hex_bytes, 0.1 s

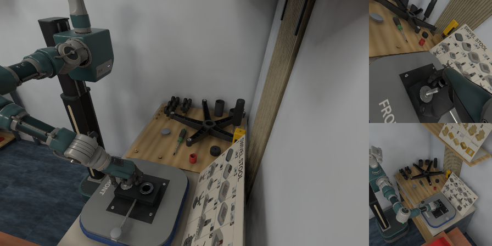R -199 606 485, -1 100 -1, 96 1 26, 58, tips 15 10 125, 24 83 126, 6 84 125, -10 40 62, -22 40 57. Base. Camera 1429, 1 57 82, 100 -2 0

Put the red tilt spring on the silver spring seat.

8037FE7AD800800800651800800800800800800800800800800800800800800800800800800
